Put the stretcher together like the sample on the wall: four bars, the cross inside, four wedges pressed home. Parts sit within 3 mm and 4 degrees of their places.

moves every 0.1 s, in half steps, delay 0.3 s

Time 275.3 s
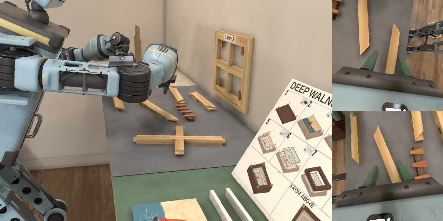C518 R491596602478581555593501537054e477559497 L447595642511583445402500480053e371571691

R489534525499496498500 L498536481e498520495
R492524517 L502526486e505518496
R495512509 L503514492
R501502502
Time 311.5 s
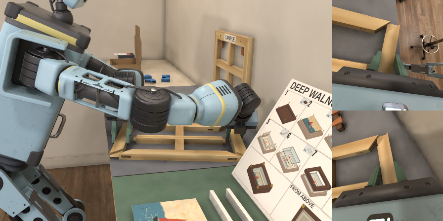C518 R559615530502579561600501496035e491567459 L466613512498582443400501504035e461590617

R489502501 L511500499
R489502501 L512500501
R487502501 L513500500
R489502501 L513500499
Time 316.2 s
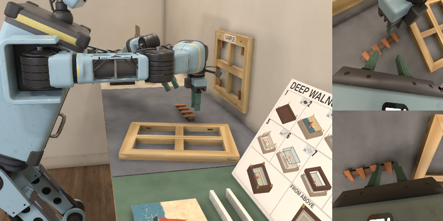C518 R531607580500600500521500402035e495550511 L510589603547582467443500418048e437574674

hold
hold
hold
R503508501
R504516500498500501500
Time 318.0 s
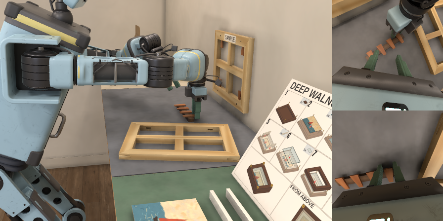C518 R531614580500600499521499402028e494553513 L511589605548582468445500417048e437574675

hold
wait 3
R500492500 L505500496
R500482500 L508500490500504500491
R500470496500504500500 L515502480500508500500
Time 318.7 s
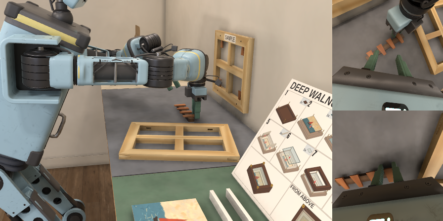C518 R531614580500600499521499402024e494553513 L511589605548582468445500417048e437574675

R500462491500508500500 L522502470500512500483
R503460483500518500500 L527502463500514500500
R505468472500528500500 L528502461502516499490
R508480459500540500500 L530504460500518500500
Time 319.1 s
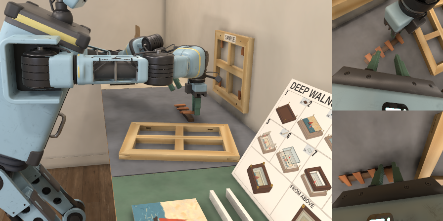C518 R531608579500600499518499402024e495550511 L514590601546582465440500420029e441575672

R507486453500548500500 L530504460500516500491
R507492448501552502500 L530504460500516500500
R507494448501552502500 L530502460500518500496
R507494448500552500500 L530504460500518500500
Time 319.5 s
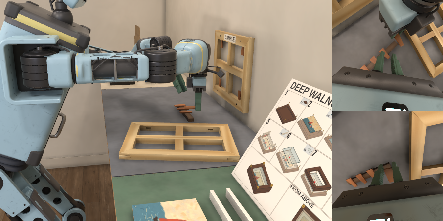C518 R533603571500600499489499401024e497547503 L521590592541582460431500428010e448575664

R509492448500554500500 L529506463499516498495
R509496448501554502500 L529510463499516498500
R507500448501552502500 L528514461500516500500
R507504448500552500500 L528516461500516500500
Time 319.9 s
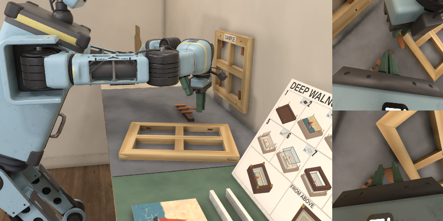C518 R535601559500600500451500413024e498547491 L527591583536582455422500438000e455574656

R509506448498554501500 L527516463500516500500
R509508448498554501500 L527516463500514500500
R507510448500552500500 L529518463500514500500
R509510448500552500500 L527520463500516500500
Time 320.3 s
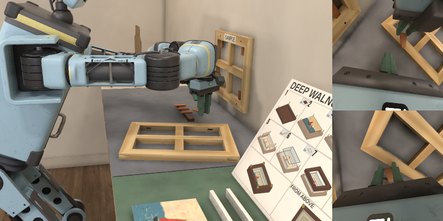C518 R536602548500600500420500440024e498547481 L534595575529582451414500448000e460574647

R509510448500552500500 L527518463499516498500
R509512452500550500500 L526520466501514497500
R507518457500544500500 L523524469502514499500
R505528467500532500500 L518534476500510500500
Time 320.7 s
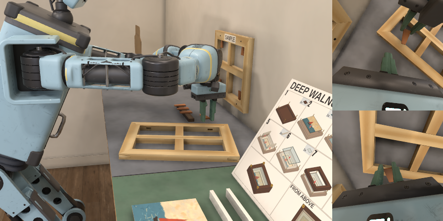C518 R538604536500600500403500476024e497549471 L540599567523582448409500459000e465573637

R503536479500522500500 L512542483500506500500
R502536490500512500500 L506544493
R501532497e499508498 L504538498
R500524500 L501526502
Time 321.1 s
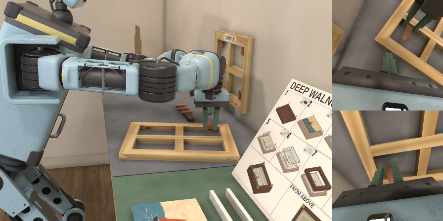C518 R539610529500600500400500502024e495552466 L544606561519582446406500466000e467573628

R500512500 L500514500500500500500
L500504500
hold
hold
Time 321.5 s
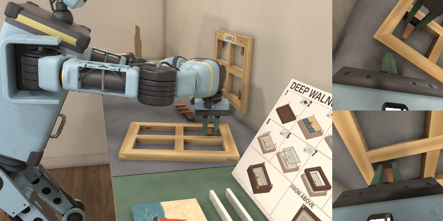C518 R539615528500600500400500503024e495553466 L544612561519582446406500467000e467575627

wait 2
R501500502
R502502505498500501500 L499500498
R504502509 L501502497
R504502509496500500500
R506502508 L499502498
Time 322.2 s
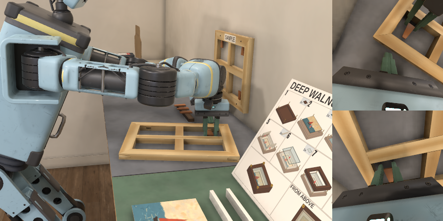C518 R540615528500600500400500503024e495553467 L544612561519582446406500467000e467576627

R504502509496500500500 L498502496
R503502507
R501500506 L501502497
R500500504504500500500 L501502497
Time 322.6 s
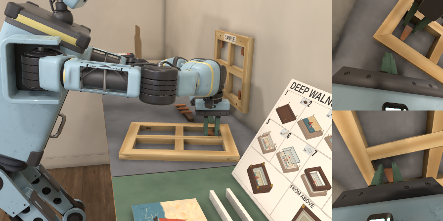C518 R541616531500600497400500503024e496553470 L544613560519582446406500467000e467576627

R500500504509500500500 L498502496
R500500504511500499500
R501500506513500499500 L499502498497500499500
R501500506 L501502497
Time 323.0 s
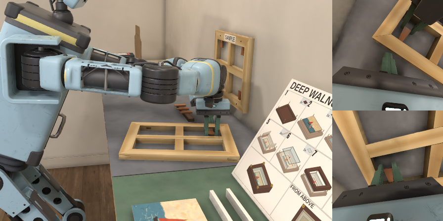C518 R541616532500600498400500503024e496554470 L544613560519582446406500467000e467576626

R501500506 L500500496
R502498508496500500500
R502498508494500501500 L498500496
R500498509 L498500496
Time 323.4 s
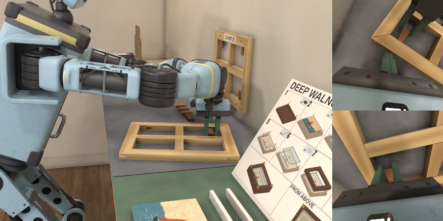C518 R541616533500600504400500503024e496555469 L544614559519581445406500467000e467576626

R500500509
R501500506
R500500504
R501500502
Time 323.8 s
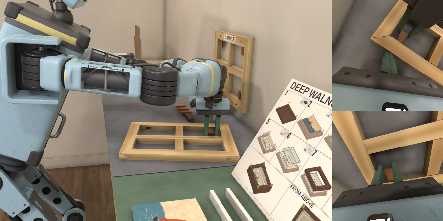C518 R541616535500600502400500503024e496554472 L544613559519581445406500467000e467576626

hold
hold
R500500500500500500510
hold
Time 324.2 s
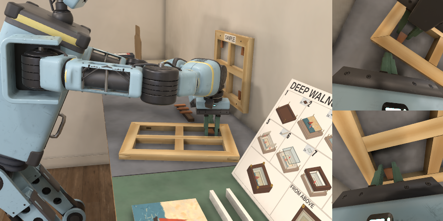C518 R541616536500600502400500503024e497554472 L544613559519581445406500467000e467576626

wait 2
R499500498
R499498494498502501500
R499496489
R500496487497502499500
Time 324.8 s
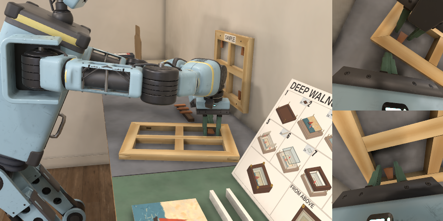C518 R541616536500600502400500503034e497554472 L544613559519581445406500467000e467576626

R500498487
hold
R499500498
R500500500498500501479
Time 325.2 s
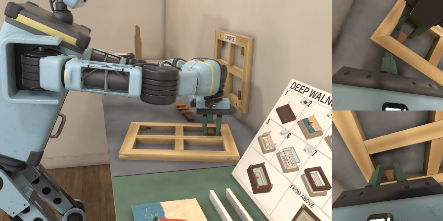C518 R541615533500600500400500505034e496554471 L544613559519581445406500467000e467576626

hold
R500500500500500500500
hold
hold
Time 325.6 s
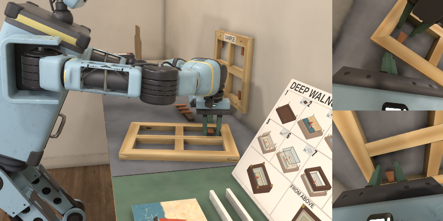C518 R541615533500600499400500505025e496554471 L544613559519581445406500467000e467576626

R500500504
R500500509 L502500499
R499498512 L499500494500502500500
R500498513503500501500 L498498490498502501500
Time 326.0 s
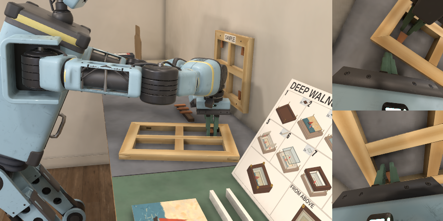C518 R541615532500600499400500505013e496554471 L544613558519581445406500467000e467576626

R499498516504498500500 L496498482
R498496519506498499500 L495496476496502500500
R497496521 L494496472496504500500
R498496525508498498500 L493496470
